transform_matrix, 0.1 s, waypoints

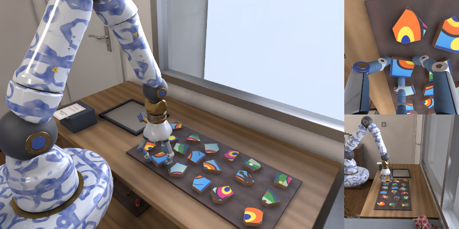R 399 -34 25, 1 0 -100, 81 -59 1, 54, tips 0 -35 146, 31 18 147, -30 17 147. Base. Camera -54 -512 576, 64 58 -51, 67 -74 -2
matrix: 0.587 0.810 0.007 0.399 0.810 -0.587 -0.003 -0.034 0.002 0.007 -1.000 0.025; gripper: 0.054; thumb: 0.000 -0.035 0.146; index: 0.031 0.018 0.147; middle: -0.030 0.017 0.147
base: 0.000 0.000 0.000

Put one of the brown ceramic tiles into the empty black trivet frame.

matrix: 0.587 0.810 0.006 0.403 0.810 -0.587 -0.003 -0.031 0.002 0.007 -1.000 0.054; gripper: 0.039; thumb: 0.000 -0.032 0.146; index: 0.026 0.015 0.146; middle: -0.026 0.015 0.146
